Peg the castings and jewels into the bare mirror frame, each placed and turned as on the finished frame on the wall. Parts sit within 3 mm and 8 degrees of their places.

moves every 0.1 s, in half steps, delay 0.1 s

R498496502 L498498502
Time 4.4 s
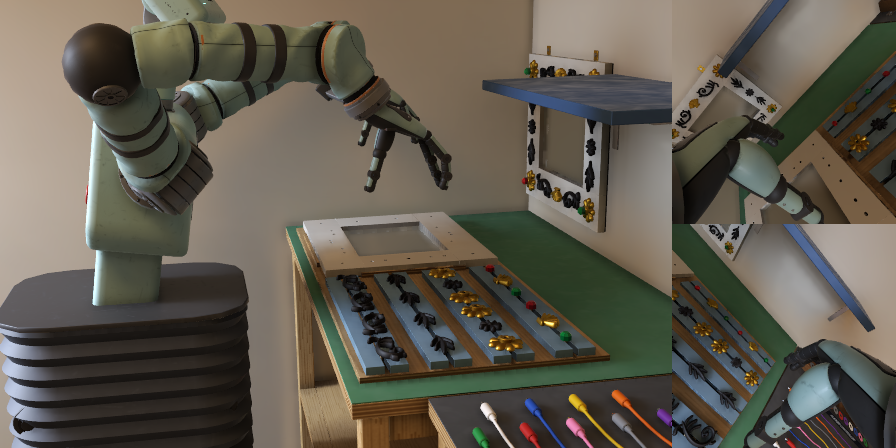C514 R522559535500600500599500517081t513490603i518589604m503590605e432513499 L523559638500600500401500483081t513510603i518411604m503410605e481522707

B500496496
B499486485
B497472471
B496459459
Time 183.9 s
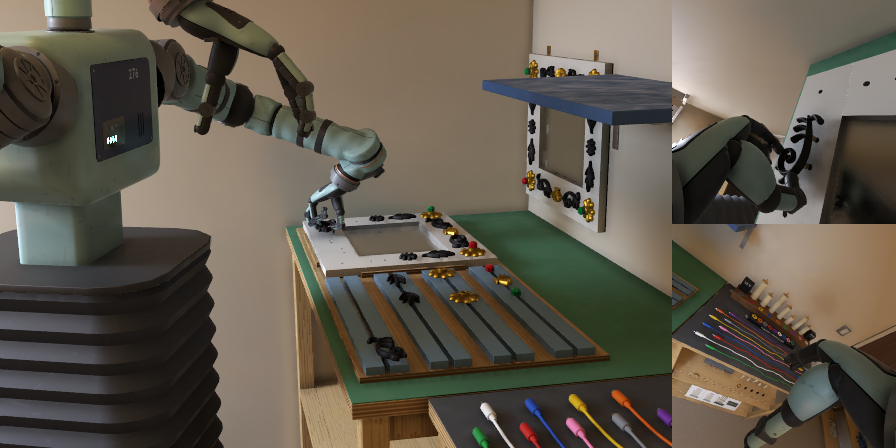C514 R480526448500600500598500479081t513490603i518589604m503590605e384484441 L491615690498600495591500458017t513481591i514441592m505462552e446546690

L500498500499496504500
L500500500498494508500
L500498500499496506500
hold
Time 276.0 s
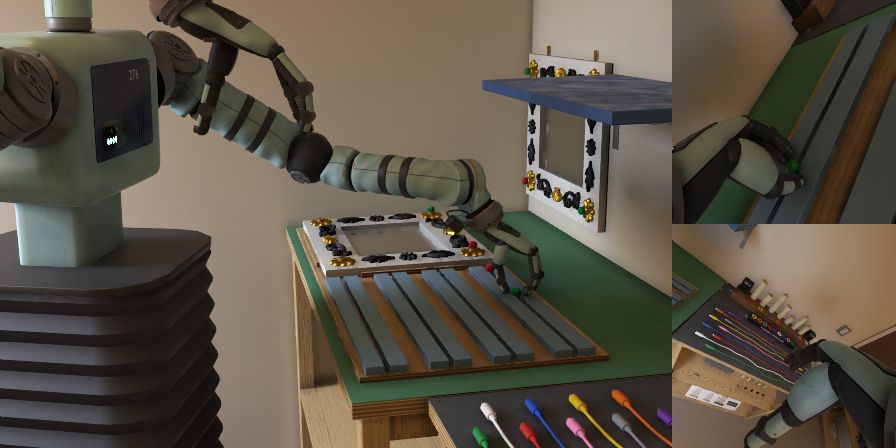C514 R480526447500600500598500479081t513490603i518589604m503590605e384483442 L572616589500600500403500524020t512477604i520445605m505445605e486565632

Lt500495500i500505500m500505500
Lt500495500i500505500m500505500
Lt500495500i500505500m500505500
Lt501497499i500501499m500501499
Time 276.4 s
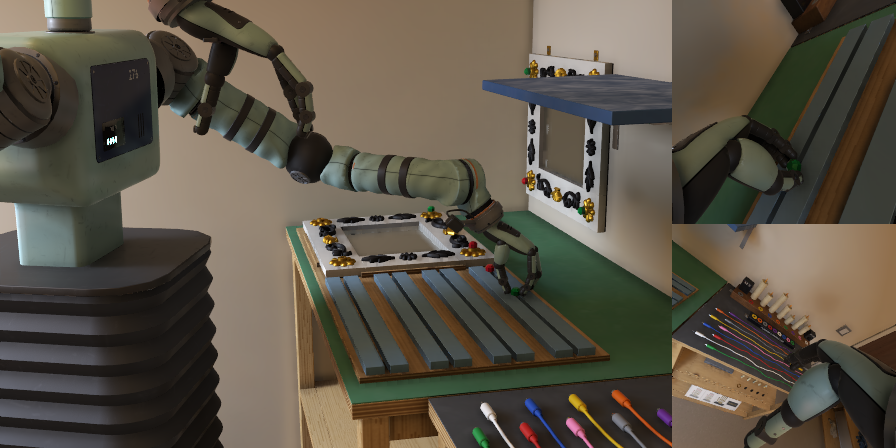C514 R480526447500600500598500479081t513490603i518589604m503590605e384483442 L572616589500600500403500524012t512474605i520449606m505450605e486565632

Lt501493498i499502499m500502499
Lt501490497i499503499m500503498
hold
L500498502t501490497i499505498m500504498
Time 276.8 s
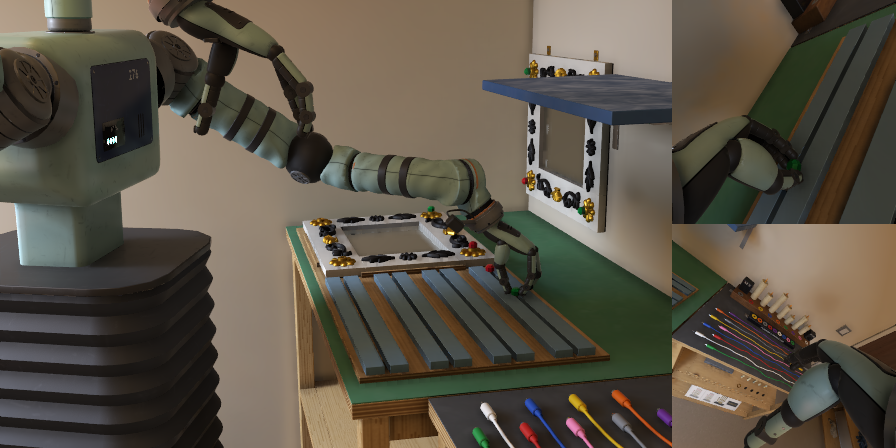C514 R480526447500600500598500479081t513490603i518589604m503590605e384483442 L572616589500600500403500524010t513473605i520450606m506451605e486565632

L500496502
L498494502
L498492502
L498492502
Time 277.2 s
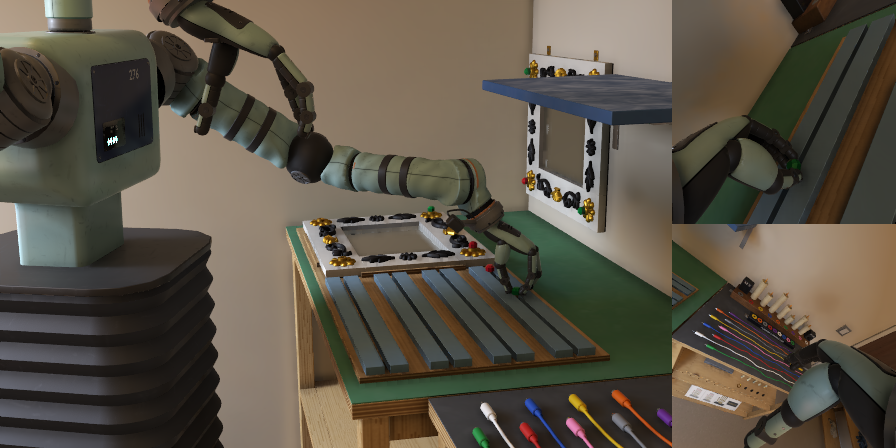C514 R480526447500600500598500479081t513490603i518589604m503590605e384483442 L572615589500600500403500524009t513472605i520450605m506451605e486565633

L498492502
hold
hold
hold
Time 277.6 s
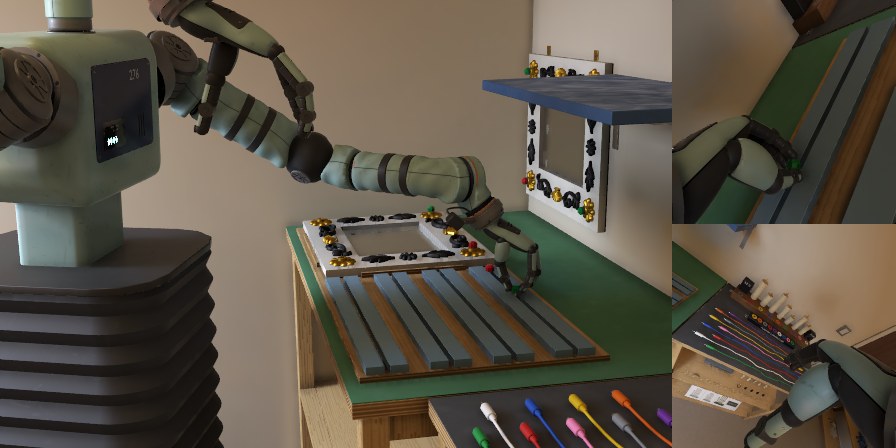C514 R480526447500600500598500479081t513490603i518589604m503590605e384483442 L572615589500600500403500524009t513472604i520450605m506451605e486565633

L498480502
L493460507
L467452522e489498547
L441454539
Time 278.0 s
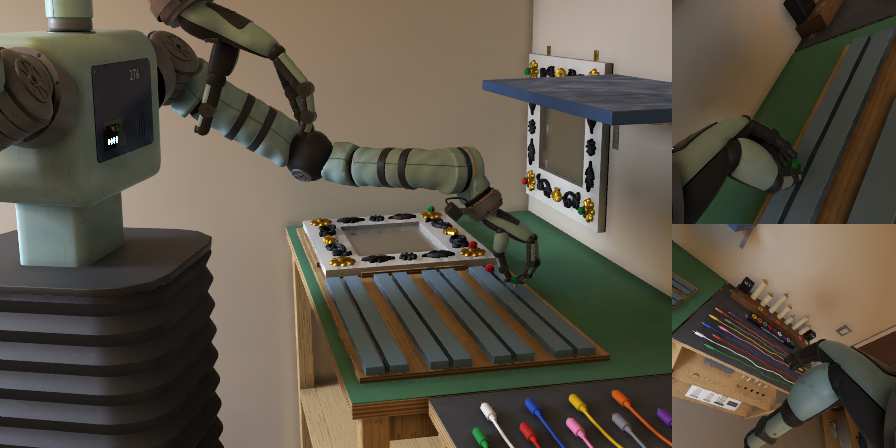C514 R480526447500600500598500479081t513490603i518589604m503590605e384483442 L569608591500600500403500524009t513472604i520450605m506451605e485565638

L417468555
L403486564500500502500
L399496567
L401498566
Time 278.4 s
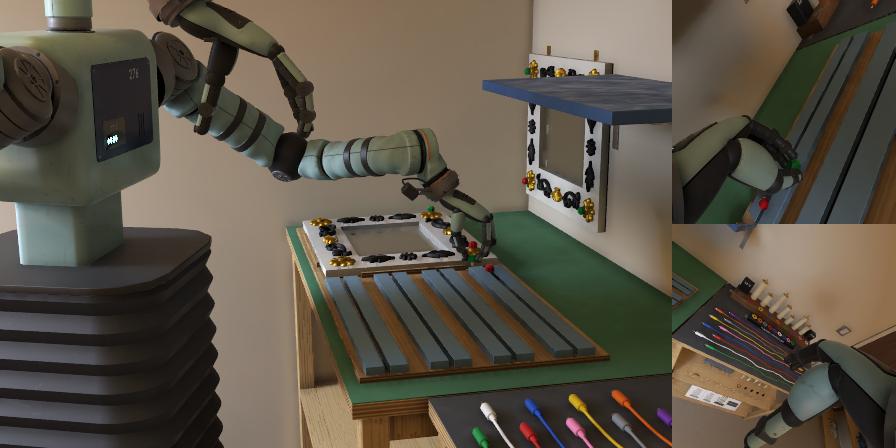C514 R480526447500600500598500479081t513490603i518589604m503590605e384483442 L553604602501600500403501524009t513472604i520450605m506451605e475568653

L399500565
L399500565
L399498565
L399498565
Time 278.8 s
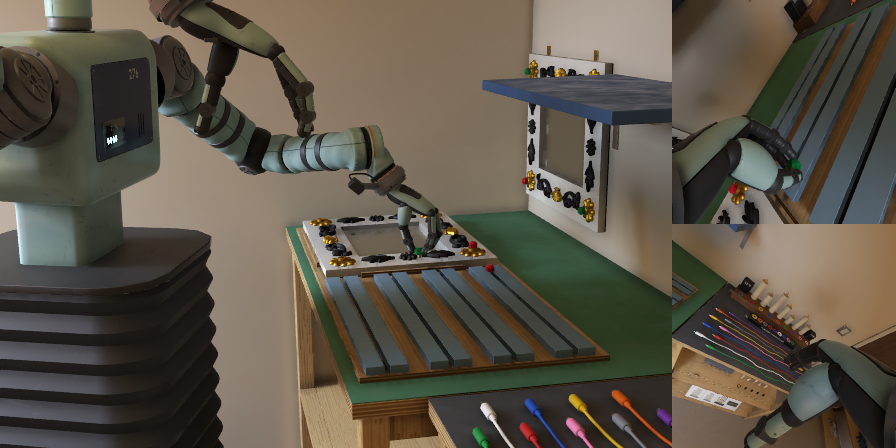C514 R480526447500600500598500479081t513490603i518589604m503590605e384483442 L531604617501600500403501524009t513472604i520450605m506451605e458568672

L399500565
L399500565
L406504561
L418508553
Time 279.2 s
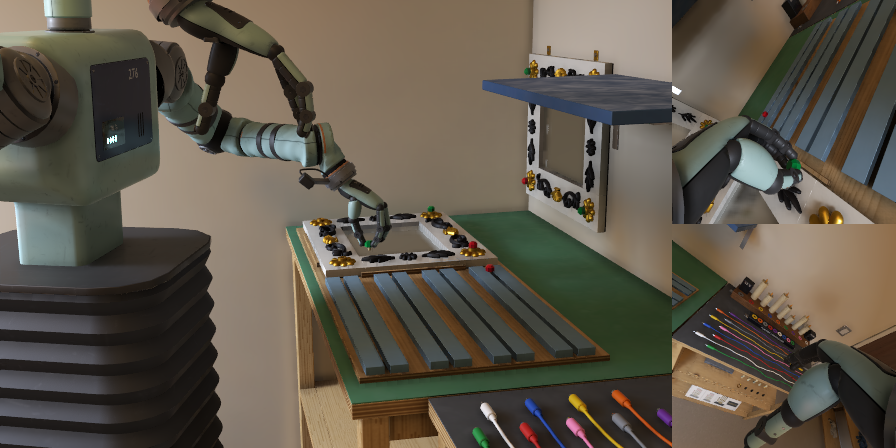C514 R480526448500600500598500479081t513490603i518589604m503590605e384483441 L510604631501600500403501524009t513472604i520450605m506451605e436559687

L446516536500500500500
L472520517
L491514506
hold
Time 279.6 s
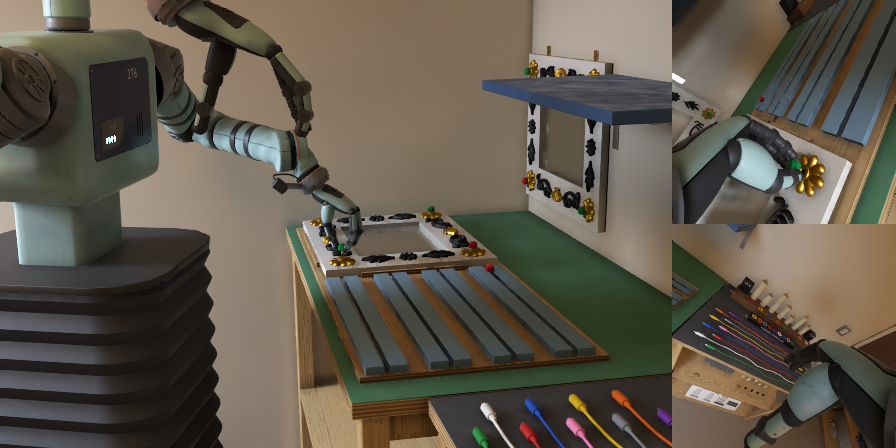C514 R480526448500600500598500479081t513490603i518589604m503590605e384483441 L500608638501600500403501524009t513472604i520450605m506451605e422554692

hold
hold
L498500502
L498504502
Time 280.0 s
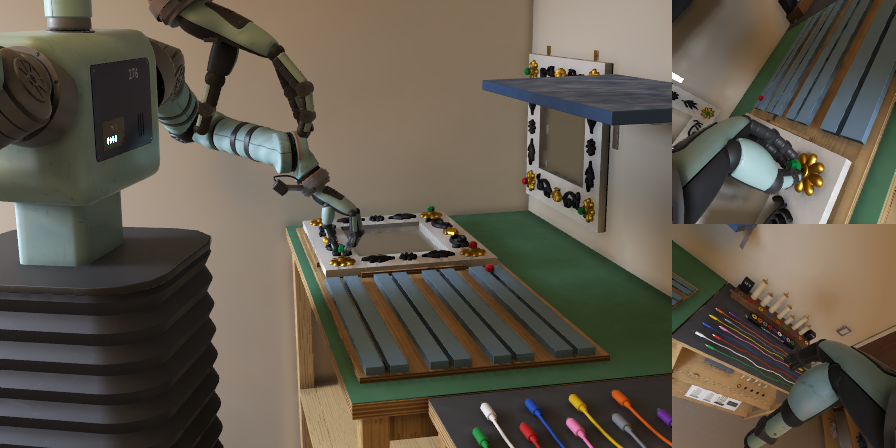C514 R480526448500600500598500479081t513490603i518589604m503590605e384483441 L500609638500600500403500524009t513472604i520450605m506451605e422554691

L500506502
L500506502
L500502500
hold
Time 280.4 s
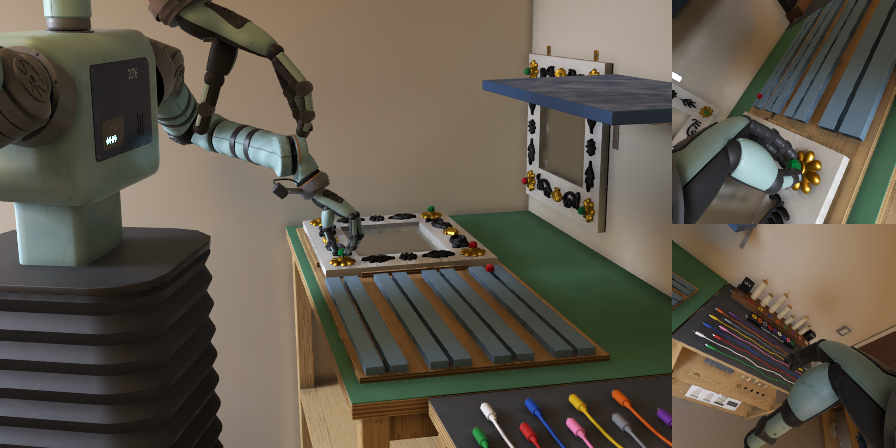C514 R480526448500600500598500479081t513490603i518589604m503590605e384483441 L500610638500600500403500524009t513472604i520450605m506451605e421555691

Lt500492497i499504499m499505498
hold
hold
L498502500
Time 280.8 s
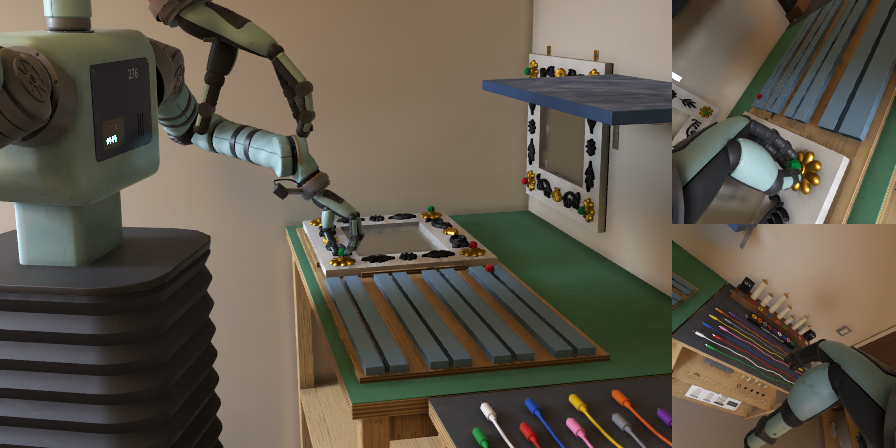C514 R480526448500600500598500479081t513490603i518589604m503590605e384483441 L500610638500600500403500524009t512472604i520450605m505451605e421555691

L500504500t500494499i499503499m500503499
L500502502t500498500i500501500m500501500
Lt500501500i500499500m500499500
Li500498500m500499500
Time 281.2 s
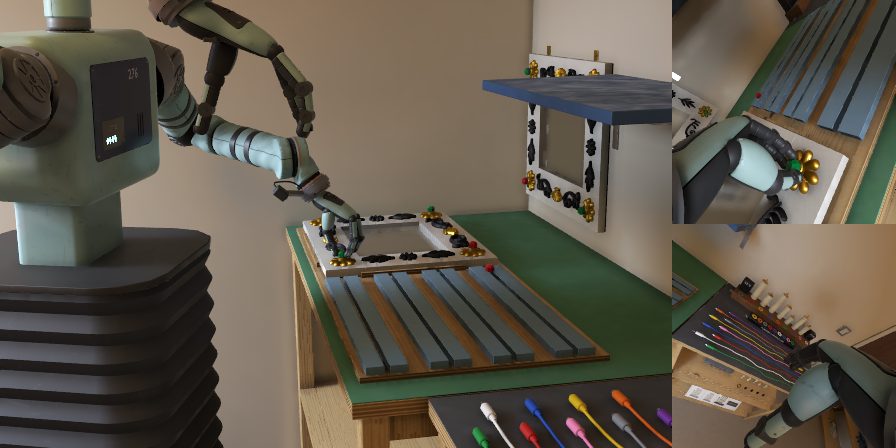C514 R480526447500600500598500479081t513490603i518589604m503590605e384483441 L500611638500600500403500524010t512473605i520450606m505451605e421555691

Lt500502500i500498500m500498500
Lt500502500i500497500m500497500
Lt500504500i500496500m500496500
Lt500502500m500496500
Lm500497500
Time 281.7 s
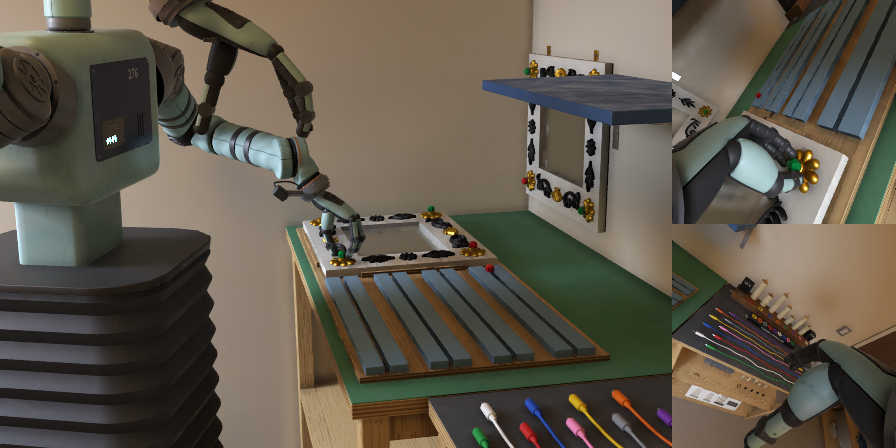C514 R480526448500600500598500479081t513490603i518589604m503590605e384483441 L500611638500600500403500524018t512476604i520445605m505446605e421555691

hold
Lt501501500
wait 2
L502482498
L511466498
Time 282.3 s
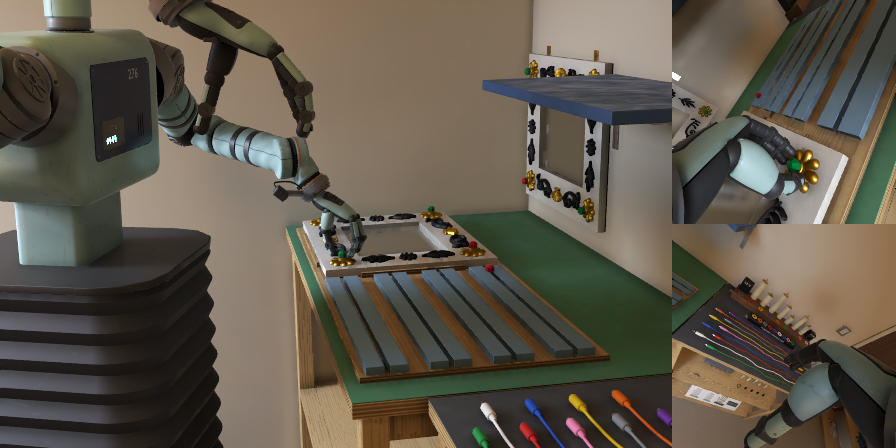C514 R480526448500600500598500479081t513490603i518589604m503590605e384483441 L500611638500600500403500524021t513477604i520444605m505444605e422555691

L538466491
L568472485e567512489
L591482482e584524478
L604490480e592528468
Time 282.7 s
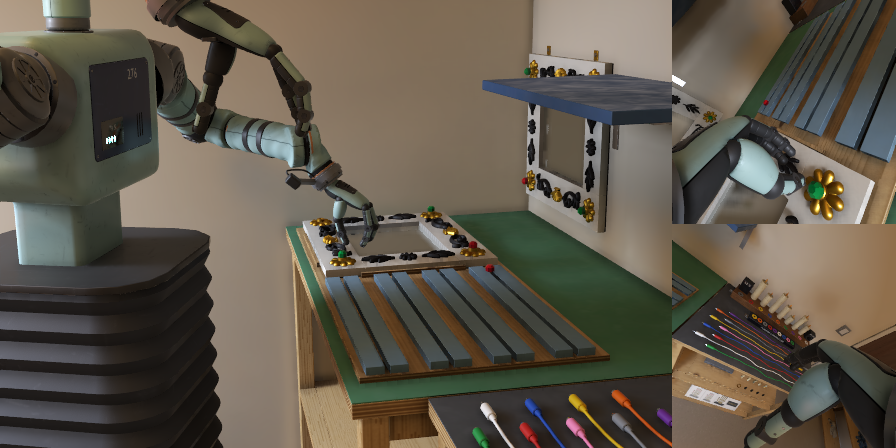C514 R480526448500600500598500479081t513490603i518589604m503590605e384483441 L511605636500600500403500524021t513478604i520444605m505444605e435556689

L608494479500500500500e592528459
L607496477
L607496477
L606498479
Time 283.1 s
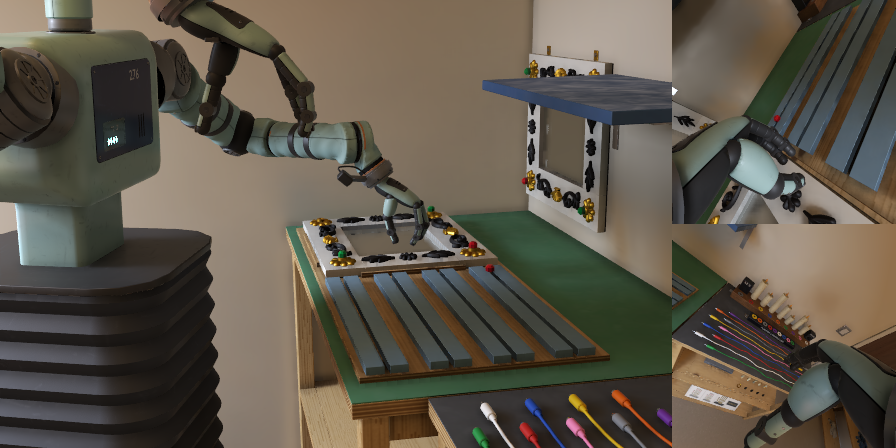C514 R480526448500600500598500479081t513490603i518589604m503590605e384483442 L535604630499600500403499524021t513478604i520444605m505444605e455561679

L604498478
L604500478500502498500
L594510480
L577518485
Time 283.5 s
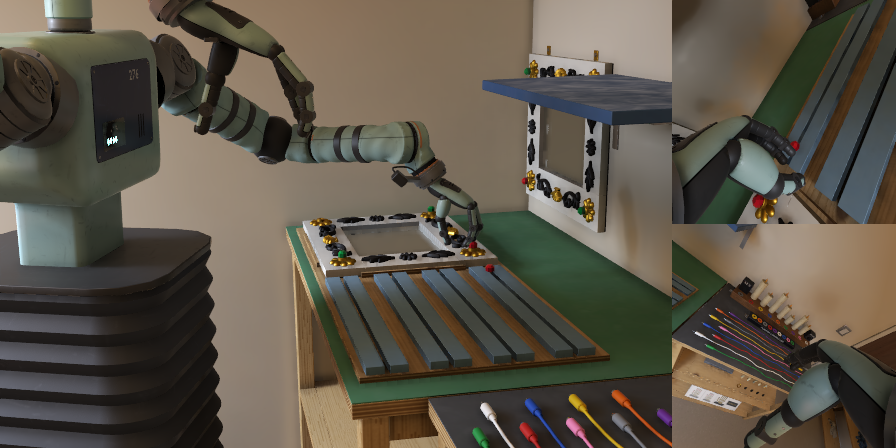C514 R480526447500600500598500479081t513490603i518589604m503590605e384483442 L556605626499600500403499525021t513478604i520444605m505444605e469562668

L545524491
L515528497
L502518502
L497504504
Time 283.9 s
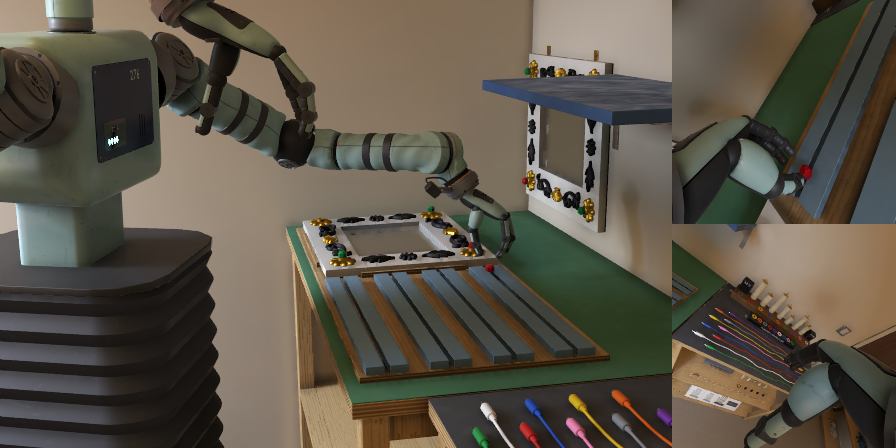C514 R480526447500600500598500479081t513490603i518589604m503590605e384483442 L567611623499600500403499525021t513478604i520444605m505444605e477563658

hold
hold
L500508500500498500500
L500516500
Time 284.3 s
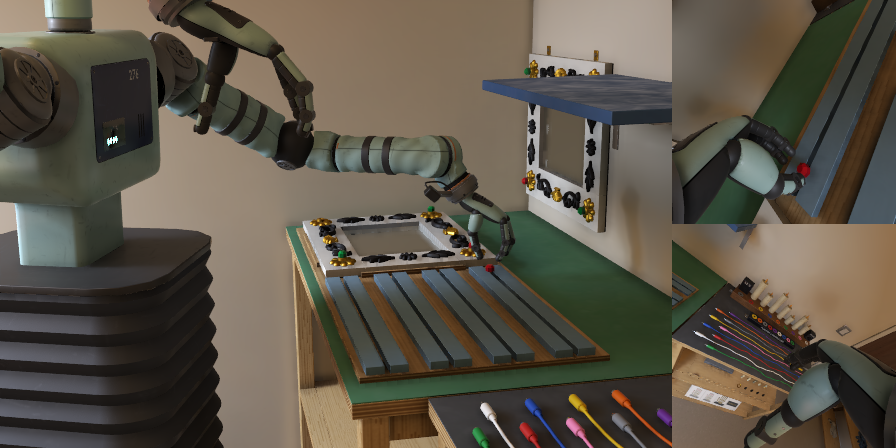C514 R480526448500600500598500479081t513490603i518589604m503590605e384483442 L567611623500600500403500525021t513478604i520444605m505444605e477563658

L498518502
L498514502
L498510502
L498506502
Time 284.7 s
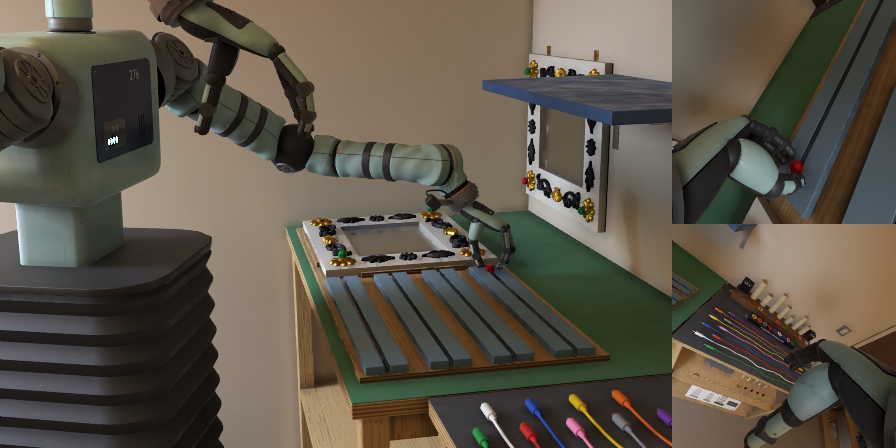C514 R480526447500600500598500479081t513490603i518589604m503590605e384483442 L567615623500600500403500524021t513478604i520444605m505444605e477564656

hold
hold
Lt500497500i500503500m500503500
Lt500495500i500506500m500505500
Lm500505500
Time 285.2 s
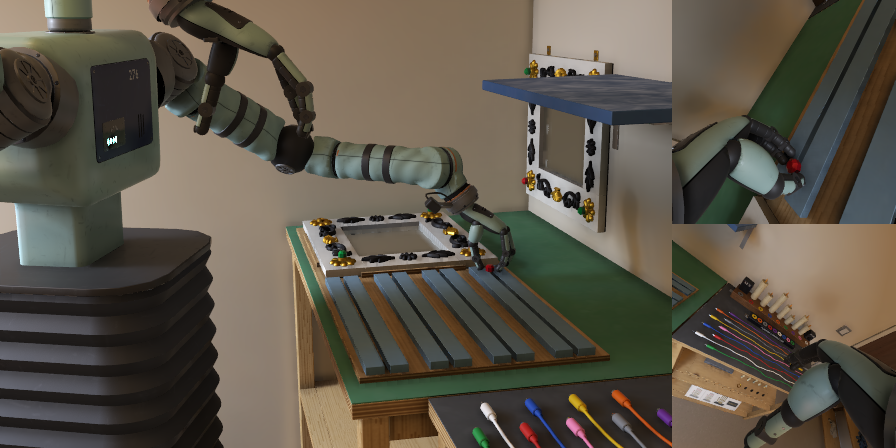C514 R480526447500600500598500479081t513490603i518589604m503590605e384483442 L567616623500600500403500524019t513476604i520445606m505446605e477565656

Lt500496500i500506500m500505500
Lt500496500i500507500m500505500
Lt500501500i500507500m500505500
Lt500496499i499503499m500501499
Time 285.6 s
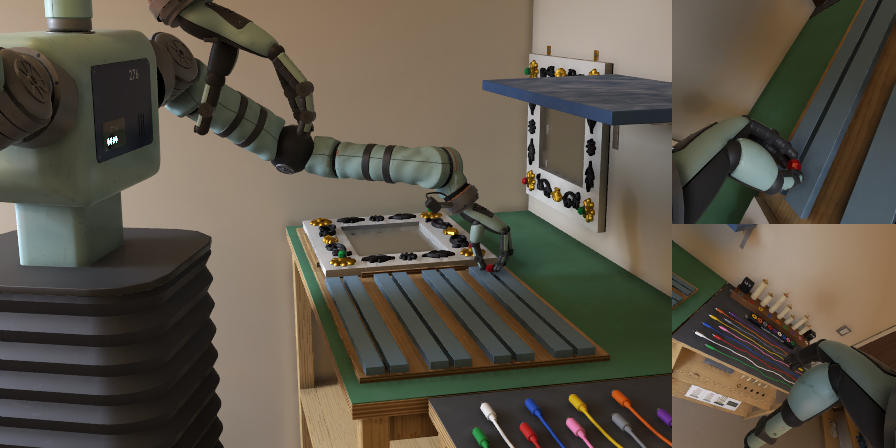C514 R480526447500600500598500479081t513490603i518589604m503590605e384483442 L567616623500600500403500524011t513473605i521450606m505450606e477565656

Lt500491497i498503498m500502498
Lt501489497
Lt501489497i499505498m500504498
L498498502t501491497m500505498
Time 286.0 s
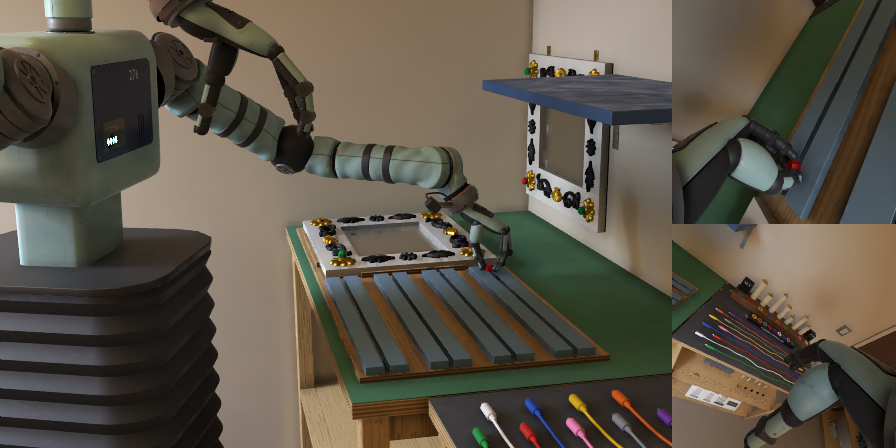C514 R480526447500600500598500479081t513490603i518589604m503590605e384483442 L567616623500600500403500524009t513472604i520451606m505451605e477565656

L498496502t501491498
L498494502
L498492502
L498492502
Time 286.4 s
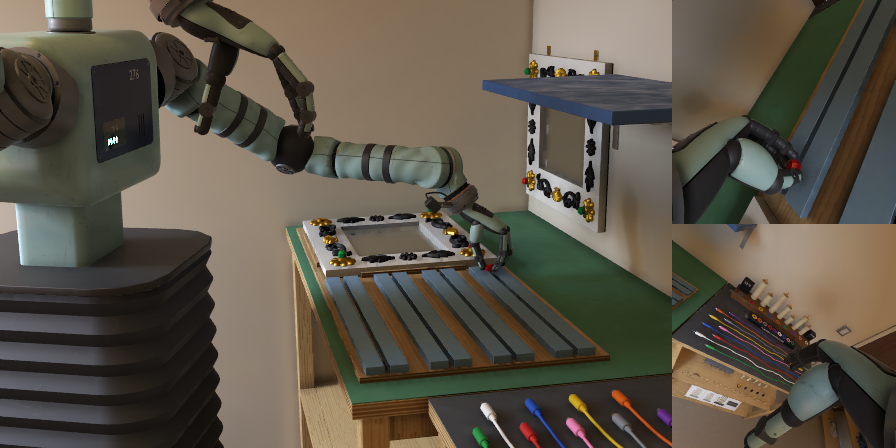C514 R480526447500600500598500479081t513490603i518589604m503590605e384483442 L567616623500600500403500524009t513472605i521451606m505451605e476565656

hold
hold
L500496500
hold
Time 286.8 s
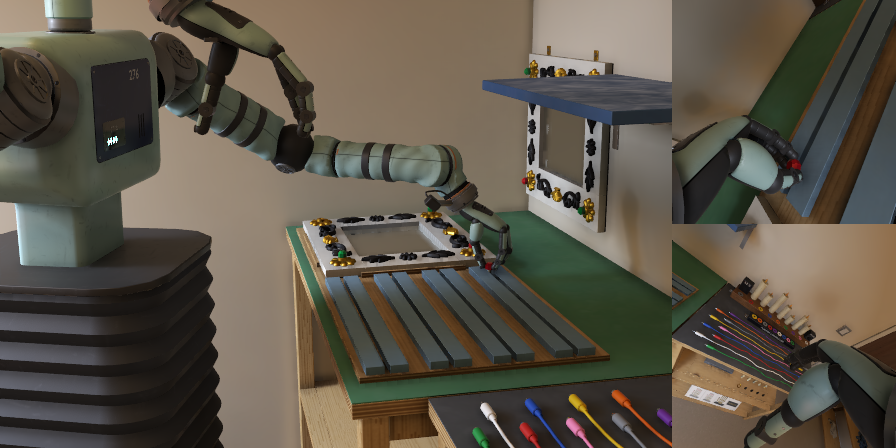C514 R480526447500600500598500479081t513490603i518589604m503590605e384483442 L567615623500600500403500524009t513472605i521451606m505451605e477564656

L498494502
L498480502
L493464505500498500500
L476452526500494500500
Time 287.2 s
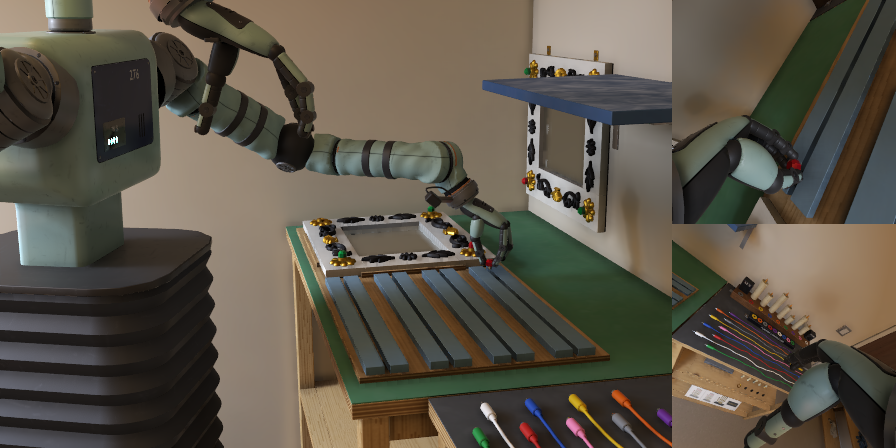C514 R480526447500600500598500479081t513490603i518589604m503590605e384483442 L567612624500600500403500524009t513472605i521451606m505451605e477564657

L456452548500488500500
L437468569500482500500
L426486583500480502500
L423494586500480502500
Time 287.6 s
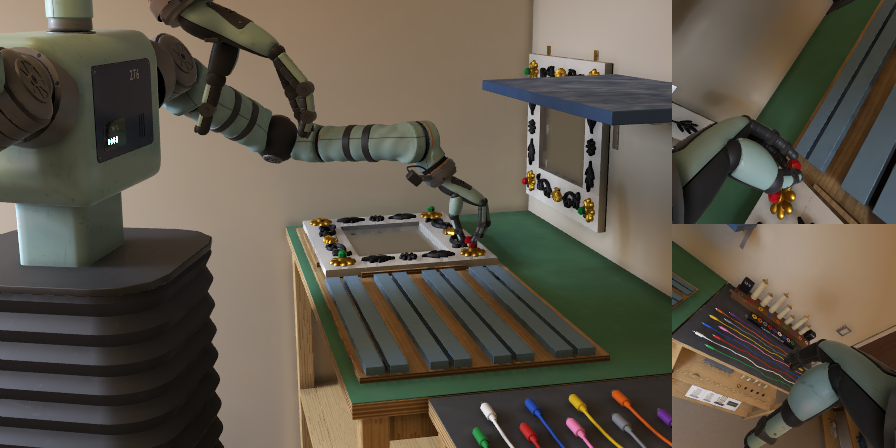C514 R480526447500600500598500479081t513490603i518589604m503590605e384483442 L557605635500600501401500513009t513472605i521451606m505451605e469561668

L423498588500478500500
L423498586500478500500
L423498586500478502500
L421498586500478502500e418470545
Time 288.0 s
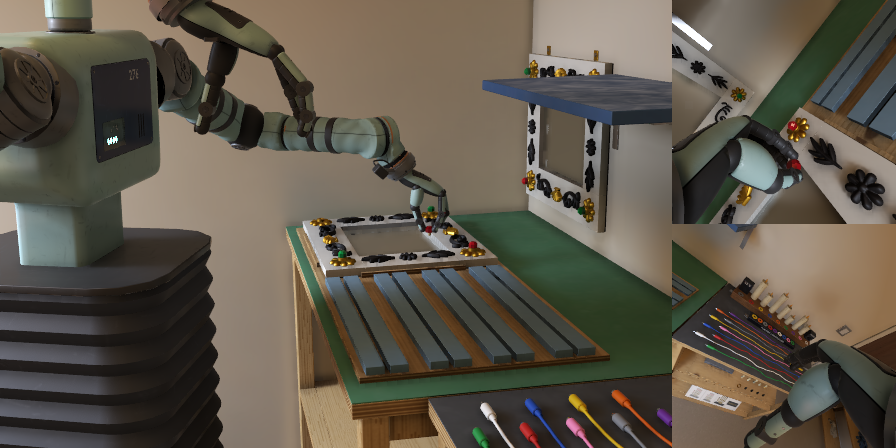C514 R480526448500600500598500479081t513490603i518589604m503590605e384483442 L538604657500600500400500495009t513472605i521451606m505451605e447555686

L421498586500478500500
L423498588500478500500
L423498586500480502500
L422498584502478502500
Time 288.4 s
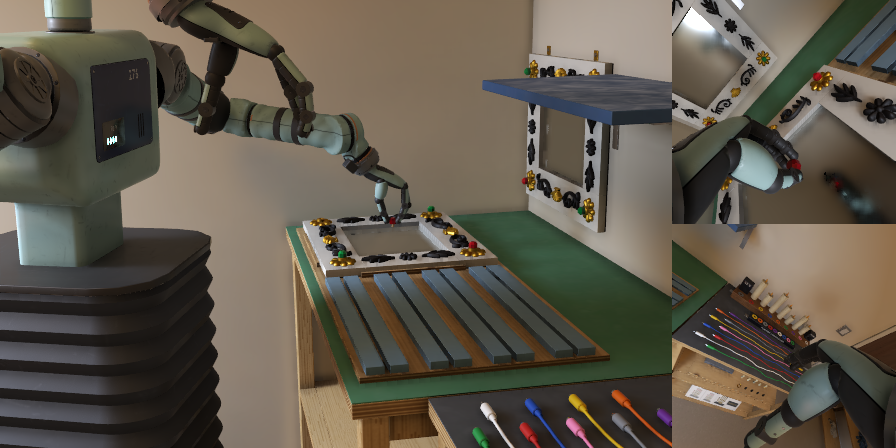C514 R480526448500600500598500479081t513490603i518589604m503590605e384484441 L522604676500600499402500479009t513472605i521451606m505451605e429547694

L423498586502478500500t502491497
L423498586500478500500e424482505
L423498586500478500500
L423498586502478500500
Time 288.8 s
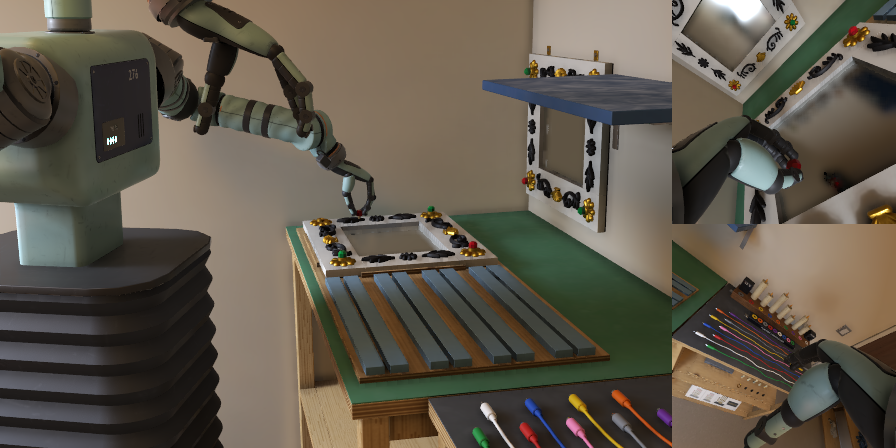C514 R480526448500600500598500479081t513490603i518589604m503590605e384484441 L507604693500600499406500465009t513472604i521451606m505451605e416542695

L424500585502478502500
L429504577502480502500
L441508568502484500500
L460516545502488500500
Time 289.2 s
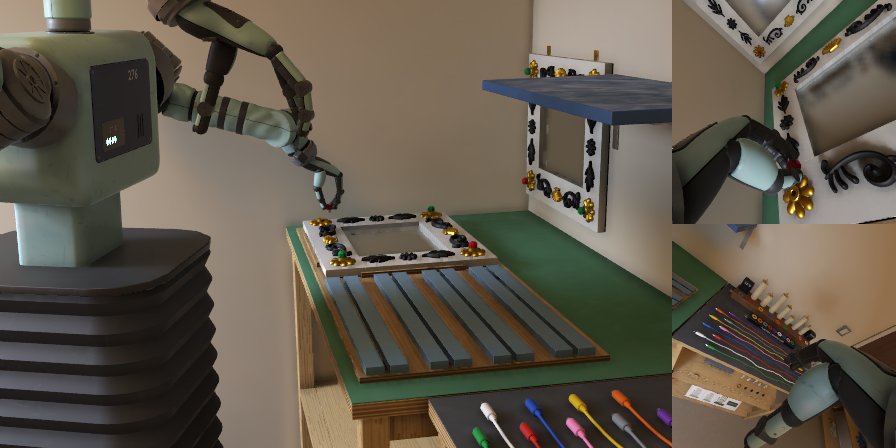C514 R480526448500600500598500479081t513490603i518589604m503590605e384484442 L492605711500600500413499451009t514472604i521451606m505451605e402539694

L480520520
L493512507500498500500
hold
hold
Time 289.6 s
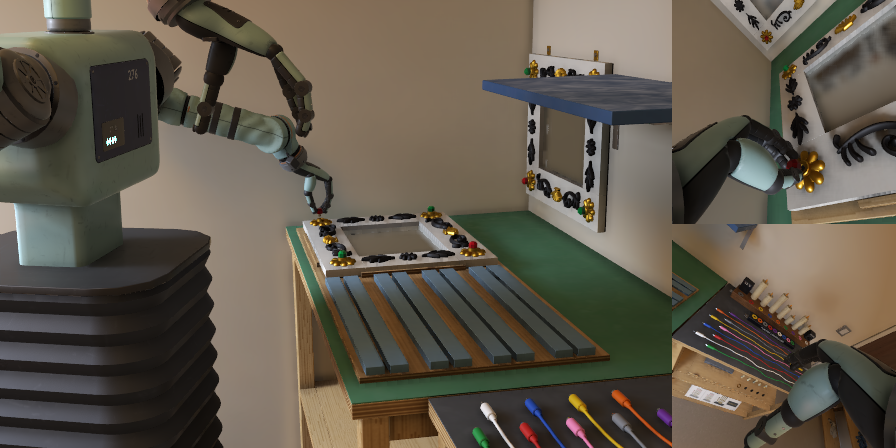C514 R480526448500600500598500479081t513490603i518589604m503590605e384484442 L488608716500600500415500448009t514472604i521451606m505451605e399541693

L500498498
hold
L502500498498502502500
L504500499495504503500
L502500500
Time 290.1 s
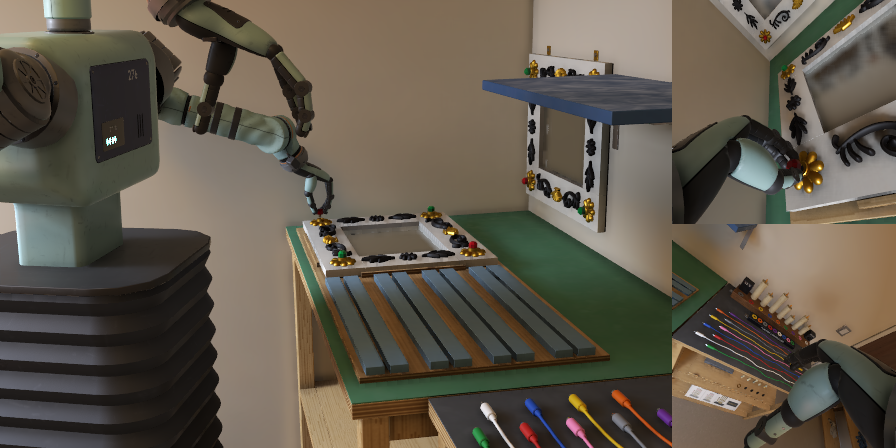C514 R480526448500600500598500479081t513490603i518589604m503590605e384484442 L488609716499600499414498448009t514472604i521451606m505451605e399541693

L500500500500502502500
L500504498
L500506498
hold
